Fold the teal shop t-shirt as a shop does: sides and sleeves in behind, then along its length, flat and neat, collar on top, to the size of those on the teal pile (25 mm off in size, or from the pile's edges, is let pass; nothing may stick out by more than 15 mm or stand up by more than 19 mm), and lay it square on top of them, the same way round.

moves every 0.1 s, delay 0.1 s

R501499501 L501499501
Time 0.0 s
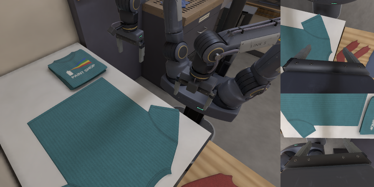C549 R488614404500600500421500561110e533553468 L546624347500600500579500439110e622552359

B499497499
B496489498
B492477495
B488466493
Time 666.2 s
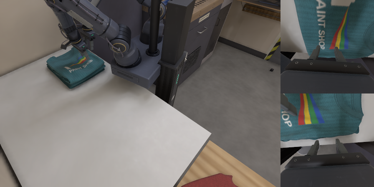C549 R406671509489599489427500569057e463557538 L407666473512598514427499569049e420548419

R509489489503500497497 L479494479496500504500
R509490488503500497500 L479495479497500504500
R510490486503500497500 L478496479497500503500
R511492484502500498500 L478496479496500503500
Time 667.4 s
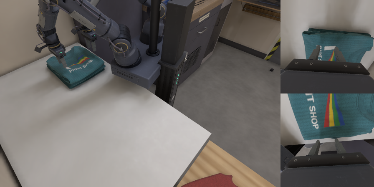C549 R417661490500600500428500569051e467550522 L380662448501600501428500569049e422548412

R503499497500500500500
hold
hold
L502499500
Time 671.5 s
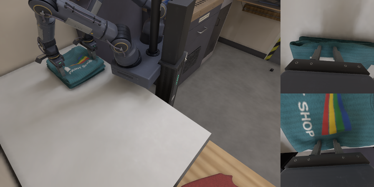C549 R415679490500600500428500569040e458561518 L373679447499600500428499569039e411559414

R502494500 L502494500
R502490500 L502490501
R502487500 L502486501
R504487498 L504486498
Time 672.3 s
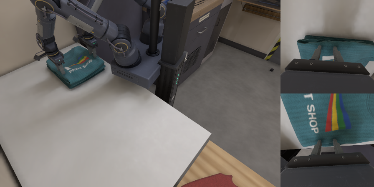C549 R418672488500600500427500568043e462556518 L376672444500600500428500569040e416554412

R521500483 L521500482
R519503485 L518503484
R517506487 L516506487
R512509491 L511508492
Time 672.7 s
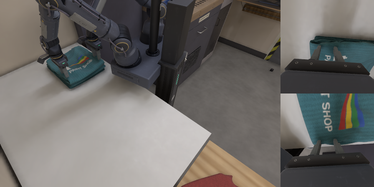C549 R426672481500600500427500568043e465553513 L384672437500600500428500569043e422550409

R505511496 L506510496
R501512498 L503511499
R499512499 L501512501
R500509499 L501509500
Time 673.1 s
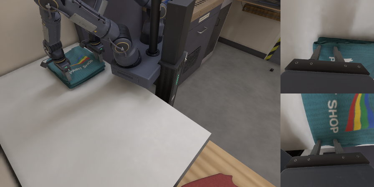C549 R429676478500600500427500568043e464555510 L387676434500600500428500569043e420551409

L501504500
R501501500
hold
hold
L501500500500499499500
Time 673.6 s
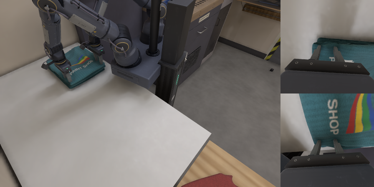C549 R428679478500600500427500568042e463557509 L387679434500600500428500569043e419553409

R500501500501501500500
R500502500 L501501500
R500503500 L501502500
L501503500
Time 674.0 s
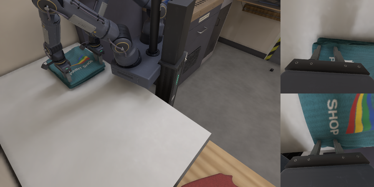C549 R428679478500600501428500569042e463557508 L387679434500600500427500569043e418553409

R500503500
L501503500
R501503500
R501504500
L501503500
hold
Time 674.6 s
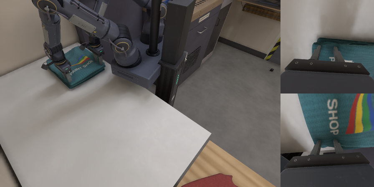C549 R428679478500600501428499569042e463557508 L387679434500600500427500569043e418553409

hold
R500497500 L501497500
R500491500 L501490500
R501487500 L501486500
R501484500499500500503 L502484501500500500504
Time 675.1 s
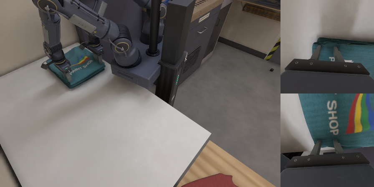C549 R428678477500600501428500569043e463556508 L387678434501600500427500568043e419553409

R497485497 L505486507
R492488494499500500509 L507488513500501500509
R488493491 L509493518
R486497489500500500513 L510497519500500500504
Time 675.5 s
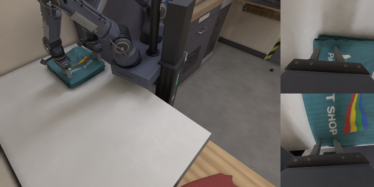C549 R426672476500600500428500569043e465554510 L388672437501600500428500569052e423549409

R486503488 L511502520
R487507489 L510506518
R492510494 L507510512
R497511498 L504512506
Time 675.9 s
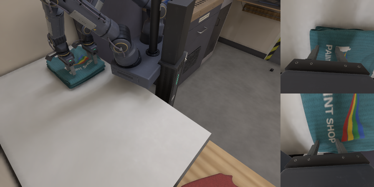C549 R420673471501600500428501569056e462559507 L392673445501600500428500569056e421549413

R500512500 L502512502
R501512500 L501512500
R502508501 L501507500
hold
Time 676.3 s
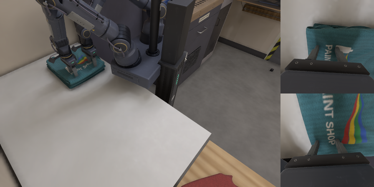C549 R418678471500600500428500569055e460562506 L393678446501600500428500569056e417552415

hold
hold
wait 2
L502501500499500500500
hold
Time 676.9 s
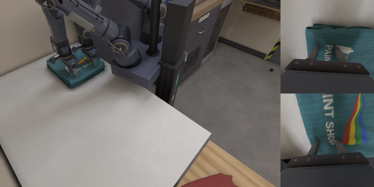C549 R418678471500600500428500569055e459562505 L393678446500600500428500569056e417552415

R502502501 L501502500499500500500
R502503501
R502504501 L502503500
hold
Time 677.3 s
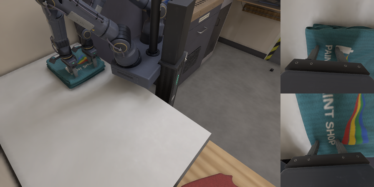C549 R418679471500600500428500569055e459562505 L393679446500600500427500569056e417552416

R502504501
L501503499
R503504501
R503504501500499500500
hold
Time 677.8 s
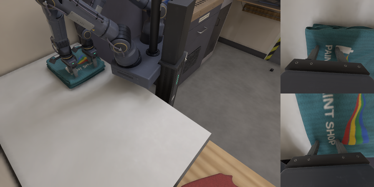C549 R418679471500600500428500569055e459563505 L393679446500600500428500569056e416552416

hold
R502504501
hold
R502500501 L502499500
R503494501 L502493500
R503488501500501499500 L502487500
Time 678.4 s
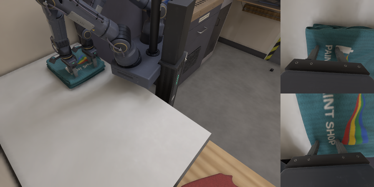C549 R418678471499600500427500568055e460562505 L393678446500600500427500569056e417552416

R502482500 L502482500
R502480500 L501480500
R501481500 L501480500
R501482503 L499482500
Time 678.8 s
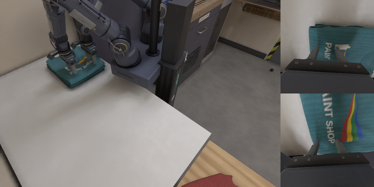C549 R419671471500600500428500569056e462559507 L393671446500600499428501569056e422548414

R501483506500500500497 L495483499500500500497
R502485512 L490485498
R501486517 L486486497500500500496
R501488520 L483488496
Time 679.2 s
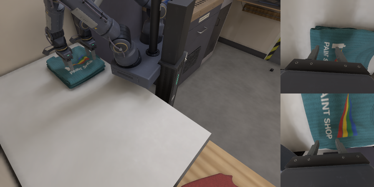C549 R419665474500600500428500569053e465554510 L389664446500600499428501569052e426545413

R501490522 L481490495
R501493521 L481493496
R501495519 L484495497
R501496513 L490496498
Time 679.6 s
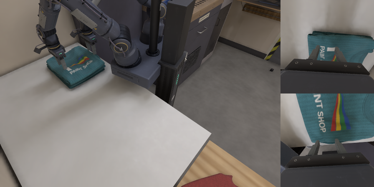C549 R419661483500600500428500569053e467551517 L381661444500600499427501569052e426546412

R502498506500500500497 L496497499
hold
hold
L502500500
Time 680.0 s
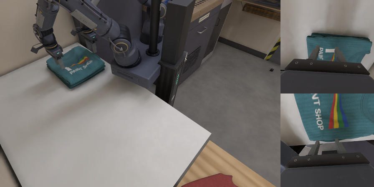C549 R419660485500600500428500569053e468550519 L379660443500600499428501569052e425546412

hold
hold
R498499504 L497499504
R494499507 L493498507
R490499510 L490498510
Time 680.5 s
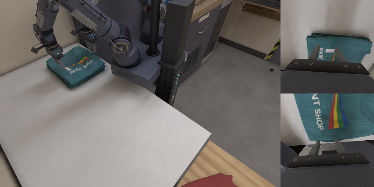C549 R419660486500600500428500569050e468550519 L378660444500600499428501569052e424547412

R488499512 L489499512
R487498513 L488499513
R487498514 L487498514
R487498513 L486498514
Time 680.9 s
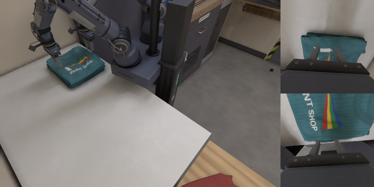C549 R413660491501600500428500569050e466552522 L373660448500600499428501569052e420549414

R487498513 L487498514
R487498513 L487498513
R488498513 L488498513501500501500
R490499511 L490498511
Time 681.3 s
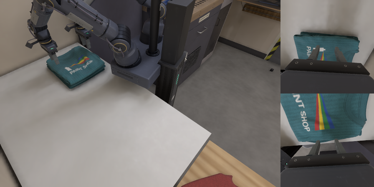C549 R407659496500600500428500569050e464554525 L367659454500600499428501569052e416552417

R492499508 L493499508
R496499505 L496499505500500500500
hold
hold
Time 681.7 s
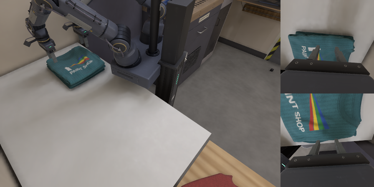C549 R403659500501600500428500569050e462556527 L363659458500600500428500569052e413554419

hold
hold
R499500498499499501500 L498500497500500500503
R497500496 L495501494500500500504
R496500495499500501500 L493502493501500499500
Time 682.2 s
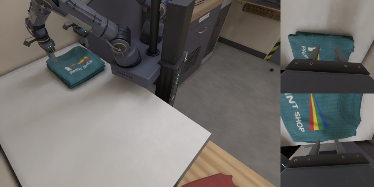C549 R403659500500600499427500569050e462556527 L363659457500600500428500569052e413554419

R496499494499500502500 L492503493501500499506
R495500494499500502500 L492504492
R494500493498500502500 L493505492501500500500
R494500493 L493506492
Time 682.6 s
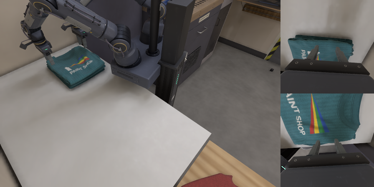C549 R400659497498600498427500569050e461557526 L359661454501600501428500569058e411557417

R493500493498500502503 L492507493501500500505
R493501492498500502500 L493509494
R493501492498500502500 L494510496500500499503
R493501492498500502500 L494513496
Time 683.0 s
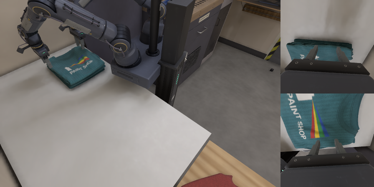C549 R397660494496600495427500569050e460559525 L355665451502600503428500569063e409560416

R493501492498500502500 L495516496501500500500
R492501492498500502500 L496517497501500500500
R492501491498500502500 L496517498
R492501492498500502500 L498516499
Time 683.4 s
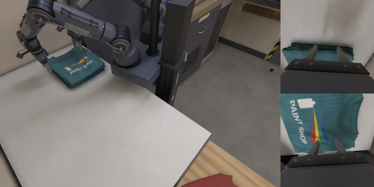C549 R393661490493599493427500569053e458561524 L352671449503600503427500569066e405566416

R492501492498500502503 L501515500500500500500
R492501491498500502500 L502512502
R492501491498500502500 L503510502
R492501491498500502500 L503506503
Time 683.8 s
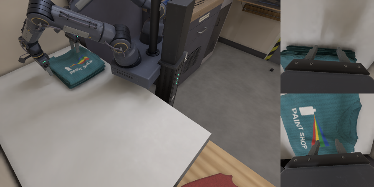C549 R389662487490599490427500569053e456564523 L352678449504600503427500569066e402570417

R493502492 L504502504
R493503492499500502500 L504500504
R493502492498500502500 L505499504
R493502492498500502500 L505499504
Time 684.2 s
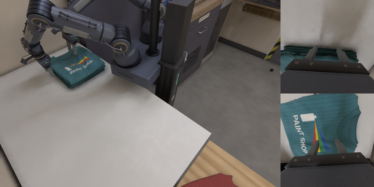C549 R385663483488599488427500569056e454567521 L353680451503600503427500569066e402571417

R493502493 L505499504
R493502493499500502500 L505499504
R494503493498500502500 L504499503
R494502494 L504499503
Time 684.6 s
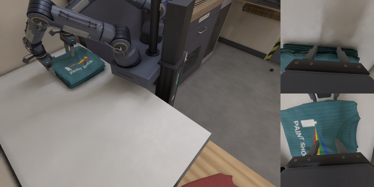C549 R381664480486598486427500569056e452570519 L354680452503600503427500569066e402570418

R494503494499500501500 L504499503
R495503494499500501500 L504499503
R496502494499500501503 L503499503
R496501495499500501500 L503499503
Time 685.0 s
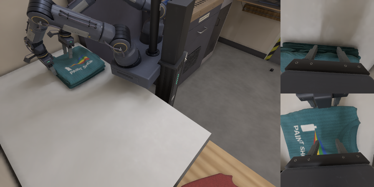C549 R378666477485598484427500569056e451573518 L356680453503600503427500569066e402569418

R497502495499500501500 L503499502
R497502496499500501500 L503499502
R497501497499500501500
L502499501
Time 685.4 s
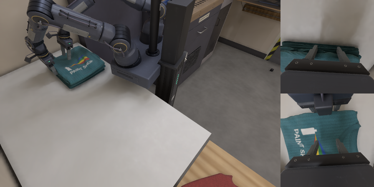C549 R376667475483597483427500569059e450576516 L356680454503600503427500569066e402569419

hold
hold
hold
R500499498500500501500 L502499501502500498500
R498500496499500501500 L502498501504500497500
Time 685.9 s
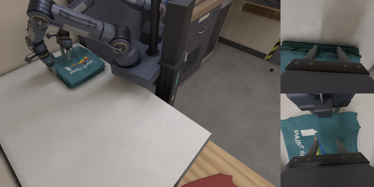C549 R376667474483597482427500569059e450576516 L356680454503600503427500569066e402569419

R496500495498500502500 L501499500505500496500
R496500496498500502500 L501499500505500496500
R496500495498500502500 L502499501505500496500
R496500494 L501498501505500496500
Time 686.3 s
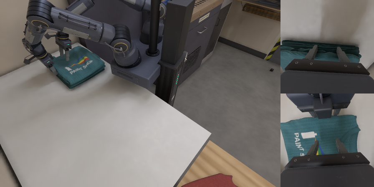C549 R374667472481596480427500569059e449578516 L357680454509599510428500569066e402572416

R495500493498500502500 L502499501505500495500
R495501492 L502499501505500495500
R493501492498500502500 L502499501505500496500
R493501491 L502499501505500496500
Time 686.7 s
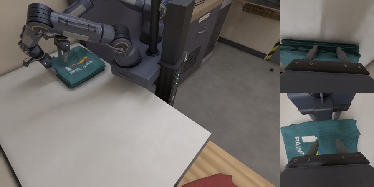C549 R371668470479595478427500569059e448580514 L357680455516597517428500569066e401575413

R492502491499500501500 L502499501505500495500
R492503489499500501500 L502499500505500495500
R492504490499500501500 L501499501504500497500
R494504492499500501500 L502499501502500498500
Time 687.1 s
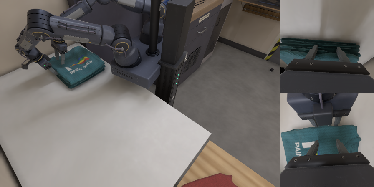C549 R367669465477595476427500569059e447586511 L357680455523594524428500569066e400579410

R496505495499500501500 L502499500501500499500
R498505497
R500506498
R501507499 L501499501
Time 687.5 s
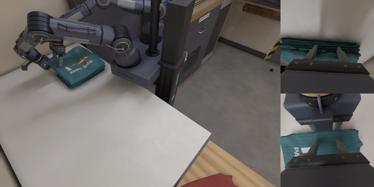C549 R364672463477594475427500569059e446591509 L357680455525593526428500569066e400580409

R501508500
R501507501
R502505501
R502504501
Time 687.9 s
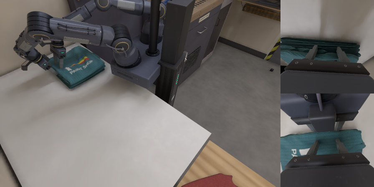C549 R364675462477594475427500569059e445593508 L357680455525593526428500569066e400581409

R503503502
R503502503
R503502503
R503502502
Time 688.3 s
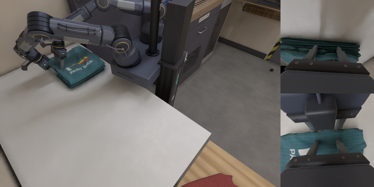C549 R365677463477594475427500569059e445593509 L357680455525593526428500569066e400581409

R504501502 L502499501
R504501503
hold
R503501502
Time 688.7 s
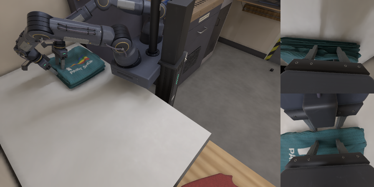C549 R365678464476594475427500569059e445592510 L357680455525593526428500569066e400580409

R503501502 L502499501
R503500503
R503500502
R503500502
